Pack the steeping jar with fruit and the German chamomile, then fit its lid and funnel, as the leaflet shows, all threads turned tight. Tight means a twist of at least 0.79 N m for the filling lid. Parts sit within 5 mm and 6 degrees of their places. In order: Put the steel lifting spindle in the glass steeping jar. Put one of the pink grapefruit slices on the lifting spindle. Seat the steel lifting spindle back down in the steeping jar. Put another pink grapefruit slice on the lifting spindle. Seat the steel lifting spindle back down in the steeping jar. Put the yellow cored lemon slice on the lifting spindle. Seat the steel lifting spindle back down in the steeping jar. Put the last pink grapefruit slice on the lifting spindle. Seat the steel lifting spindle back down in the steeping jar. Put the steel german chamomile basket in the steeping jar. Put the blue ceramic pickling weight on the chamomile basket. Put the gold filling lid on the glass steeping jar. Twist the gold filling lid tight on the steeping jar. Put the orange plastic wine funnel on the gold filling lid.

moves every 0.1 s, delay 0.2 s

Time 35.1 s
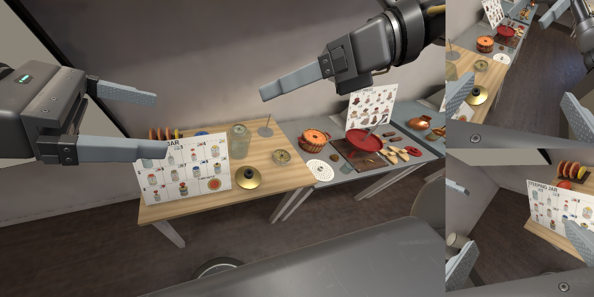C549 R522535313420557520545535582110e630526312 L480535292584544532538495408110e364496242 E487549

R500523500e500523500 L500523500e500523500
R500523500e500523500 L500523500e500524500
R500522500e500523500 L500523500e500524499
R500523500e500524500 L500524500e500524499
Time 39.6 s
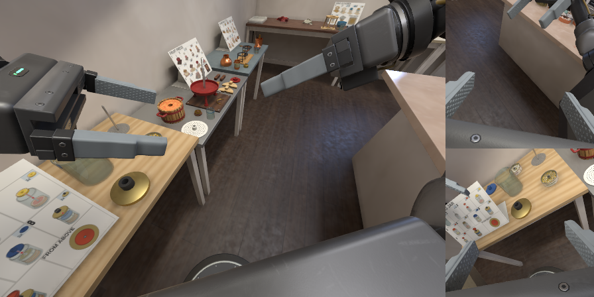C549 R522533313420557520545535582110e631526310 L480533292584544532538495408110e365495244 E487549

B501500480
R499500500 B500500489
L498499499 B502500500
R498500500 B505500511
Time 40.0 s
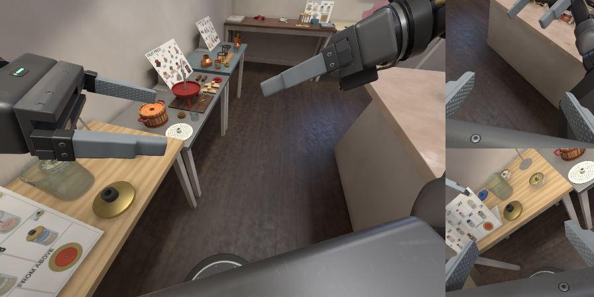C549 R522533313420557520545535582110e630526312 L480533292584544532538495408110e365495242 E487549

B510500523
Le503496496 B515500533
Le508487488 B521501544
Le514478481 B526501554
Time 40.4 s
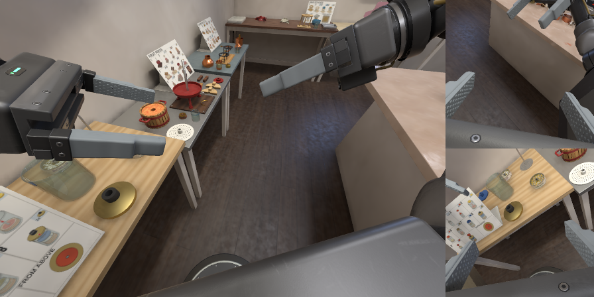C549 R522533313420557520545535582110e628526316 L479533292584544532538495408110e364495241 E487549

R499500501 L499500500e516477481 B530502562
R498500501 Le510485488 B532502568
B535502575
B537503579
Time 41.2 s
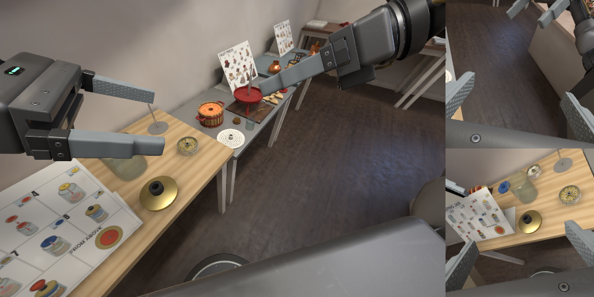C549 R521533313420557520545535582110e626525318 L479533292584544532538495408110e369488233 E487549

B537503579
B534503574
B532502567
B529502559
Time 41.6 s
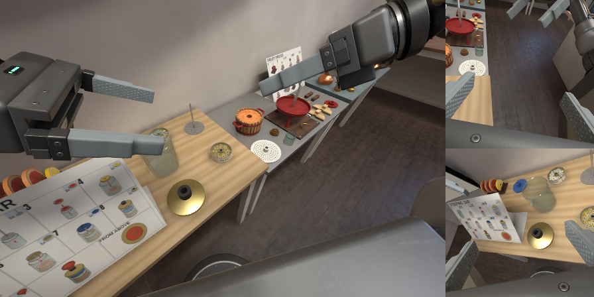C549 R521533313420557520545535582110e626525317 L479533292584544532538495408110e369488232 E487549

B525502551
L501500499 B520501543
Le499502502 B515501531
Le496508507 B509501521
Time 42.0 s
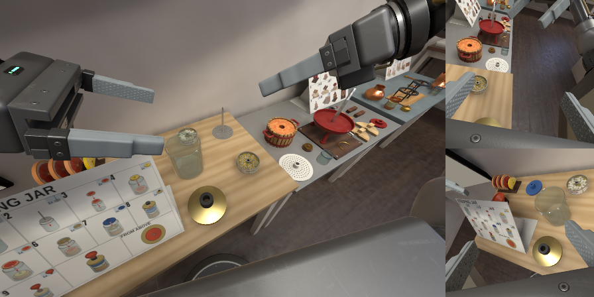C549 R521533313420557520545535582110e628525315 L479533292584544532538495408110e369488234 E487549

R502499498 Le492512510 B504501511
R502499498 L502500499e483527523
Le487522519
hold
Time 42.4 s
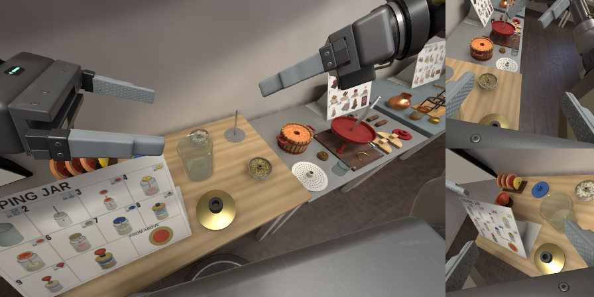C549 R522533313420557520545535582110e630525313 L479533292584544532538495408110e366492239 E487549

hold
L500499499
R501500499
hold
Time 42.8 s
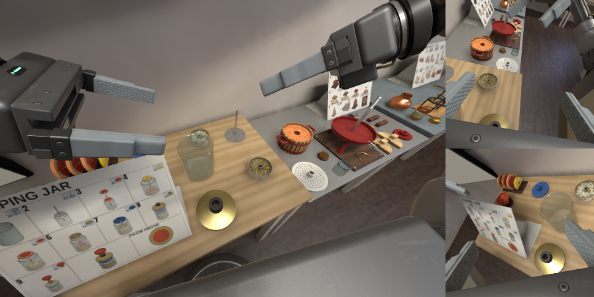C549 R522533313420557520545535582110e630525312 L479533292584544532538495408110e365495241 E487549

hold
hold
B500500500 E507499
E528495
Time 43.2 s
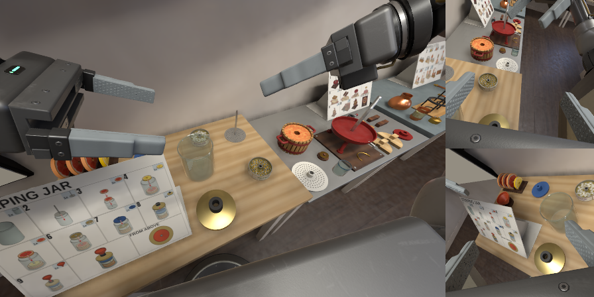C549 R522533313420557520545535582110e630525312 L479533292584544532538495408110e365495241 E487549

E555489
E573486
E568487
hold
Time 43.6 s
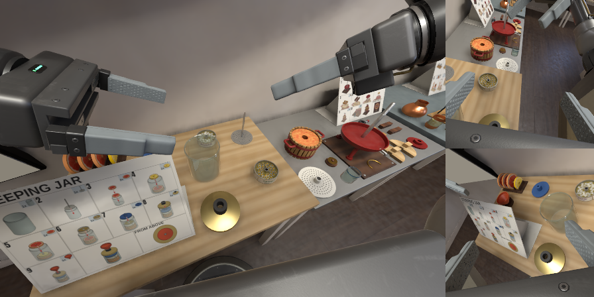C547 R535534308425557533558535573110e642526290 L490534295588544518522495403110e368496264 E496547

hold
hold
hold
hold
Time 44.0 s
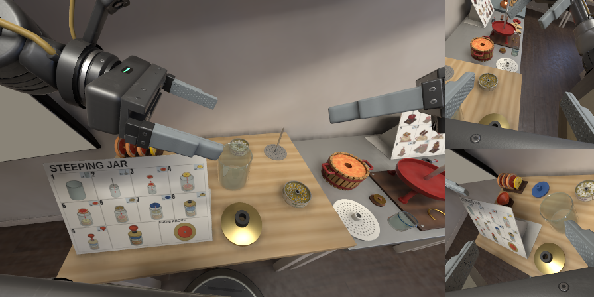C545 R547534302431557544569535564110e649527267 L500534295590544504507495400110e375497283 E505545

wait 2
R504507508501500499460
R508515518502499498460
R513526529502498497460
R517532537503498496460
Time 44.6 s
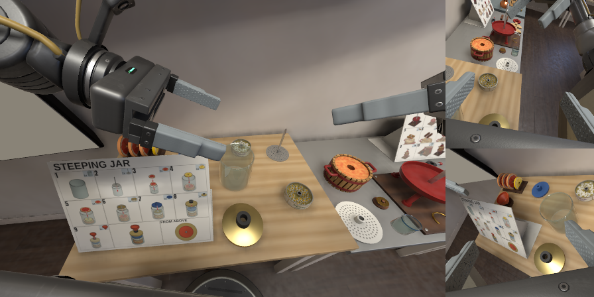C545 R548536304431557545569534564109e650529267 L500534295590544504507495400110e375497284 E505545

R520537542503498496473
R520537544504498495500
R520537544504498495500
R520537543504498495500
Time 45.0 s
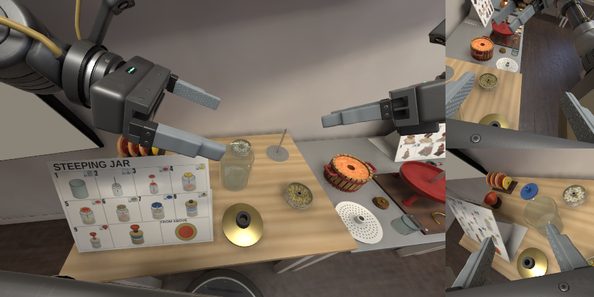C545 R554548318432559544568528567060e652540269 L500534295590544504507495400110e375497283 E505545

R521538544504498495500
R520538544504498495500e500518505
R520538544504498495500
R520537544504498495500
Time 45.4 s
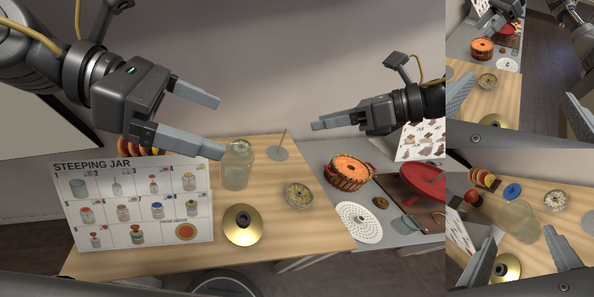C545 R562563335435561545568520571060e651549271 L500534295590544504507495400110e375497284 E505545

R520537544504498495500
R520538545504498495500
R520537544504498496500
R520537544504498496500
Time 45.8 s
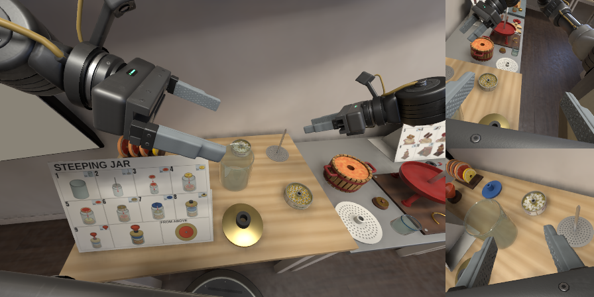C545 R570580354437563546566511574060e649556276 L500535295590544504507495400110e375497284 E505545

R519535543504498495500
R517533541505498495500
R514527533504499496500
R511520524
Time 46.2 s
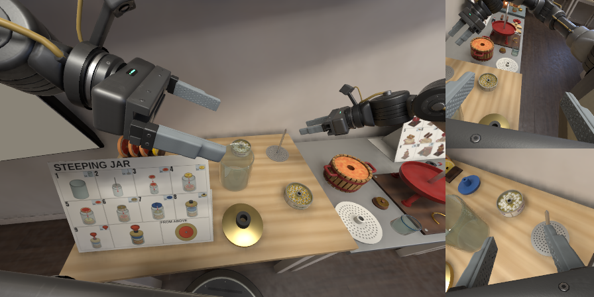C545 R578594370439564547564504577060e645561282 L500535295590544504507495400110e375497284 E505545

R506509514502500499500
R502503505501500499500
hold
R499499500
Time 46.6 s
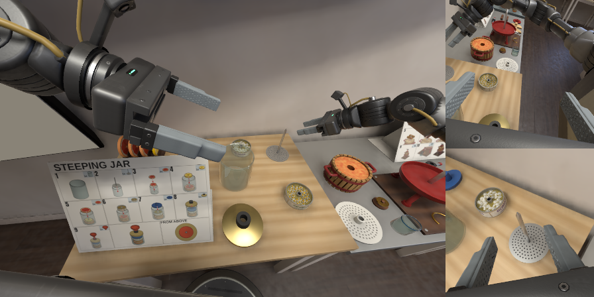C545 R581600377440564548563500578060e642563285 L500535295590544504507495400110e375497284 E505545

hold
R497503503
R491509506
R483517511
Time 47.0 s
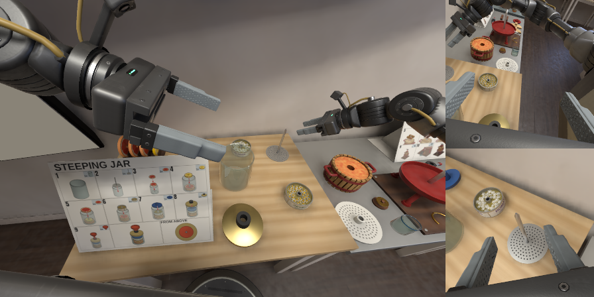C545 R581600377441565548563500578060e642563286 L500535295590544504507495400110e375497284 E505545

R478522515
R478522516
R481519514
R486515511
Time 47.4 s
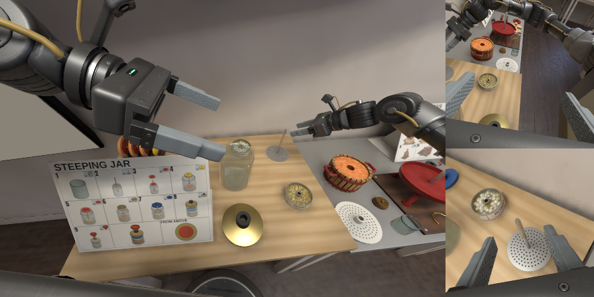C545 R573607382441565548563500578060e637567291 L500535295590544504507495400110e375497284 E505545

R490511508
R493508506
hold
hold
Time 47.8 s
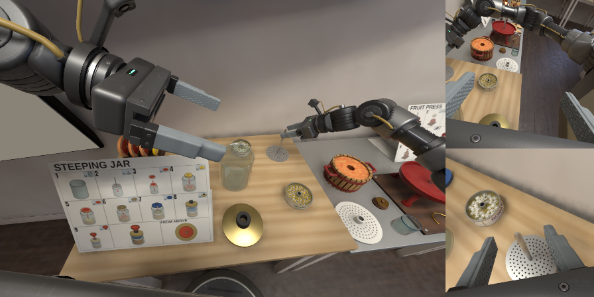C545 R569612386441565548563500578060e633569295 L500535295590544504507495400110e375497284 E505545

hold
hold
hold
R500500500500500500460
R500500500500500500460
